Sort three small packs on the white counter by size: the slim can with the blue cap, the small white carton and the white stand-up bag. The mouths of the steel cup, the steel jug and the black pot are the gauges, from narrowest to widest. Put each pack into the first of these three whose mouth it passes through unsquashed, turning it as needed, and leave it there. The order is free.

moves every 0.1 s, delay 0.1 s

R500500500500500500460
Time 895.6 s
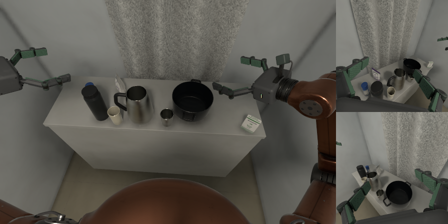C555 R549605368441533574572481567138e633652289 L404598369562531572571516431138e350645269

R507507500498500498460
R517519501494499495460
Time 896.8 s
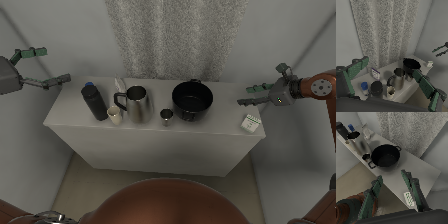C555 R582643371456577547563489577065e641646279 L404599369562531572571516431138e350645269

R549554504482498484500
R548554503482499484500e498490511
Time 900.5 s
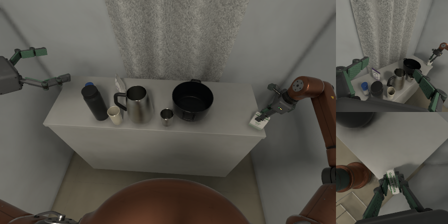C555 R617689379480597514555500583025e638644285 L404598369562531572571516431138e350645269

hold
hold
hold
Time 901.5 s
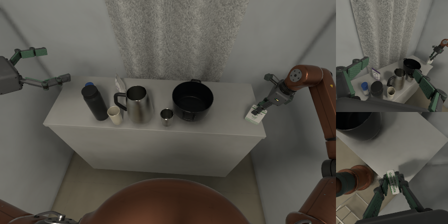C555 R606674381481597515560500580025e636639291 L404598369562531572571516431138e350645269

R439455507501509501500e487471527
R438458507501508501500e485472527
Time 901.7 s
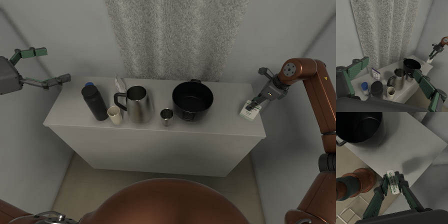C555 R596667382481597515563500577025e634636295 L404598369562531572571516431138e350645269

R437461507501508501500e483468528
R435465508501508501500e477473531
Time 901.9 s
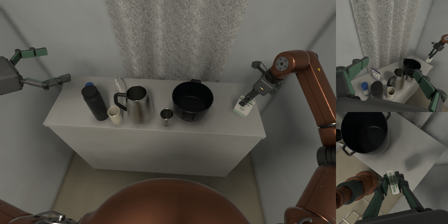C555 R586660383482597517567500574025e632631300 L404598369562531572571516431138e350645269

R433468509501508501500
R430472509501508501500e468478534
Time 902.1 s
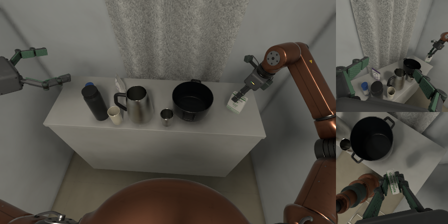C555 R576654384483597518571500571025e628626305 L404598369562531572571516431138e350645269

R429476508501508501500e466476533
R428480508501509501500
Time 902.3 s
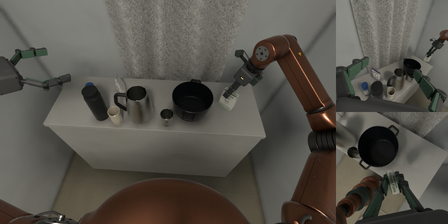C555 R564650386483597519574500567025e623623310 L404599369562531572571516431138e350645269

R428483508501509501500
R428487509501508502500
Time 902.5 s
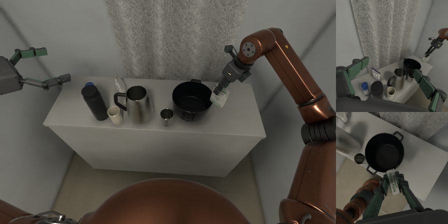C555 R553646387484597521577499564025e617619316 L404598369562531572571516431138e350645269

R427489509501508501500
R427491509501508501500
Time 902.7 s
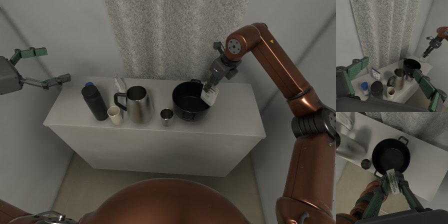C555 R541644388484596521580500560025e610616321 L404598369562531572571516431138e350645269

R426490508501508501500
R426491509502508501500
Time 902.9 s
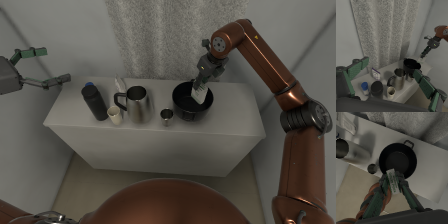C555 R529642390485596522583500556025e601614326 L404598369562531572571516431138e350645268

R426490509502508501500
R427491509502509501500e436487517
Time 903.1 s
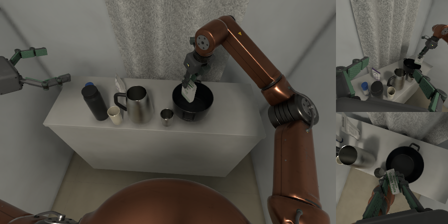C555 R517641391486596523585500552025e592612330 L404598369562531572571516431138e350645269

R427490508501509501500e434486513
R427491508502509501500e430485510
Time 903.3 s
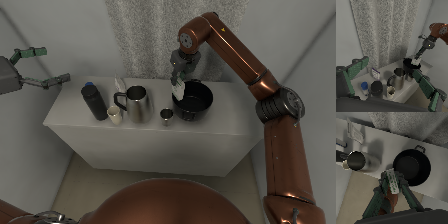C555 R505639393487596524588500548025e581610333 L404598369562531572571516431138e350645269

R427491508502508501500
R427491509502508501500
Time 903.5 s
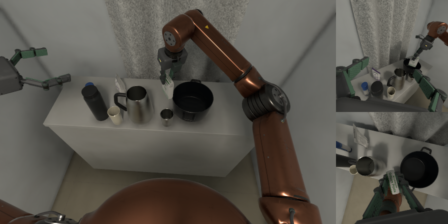C555 R493638394488596525590500543025e570607335 L404599369562531572571516431138e350645269

R429492509502508501500
R436493508502507501500
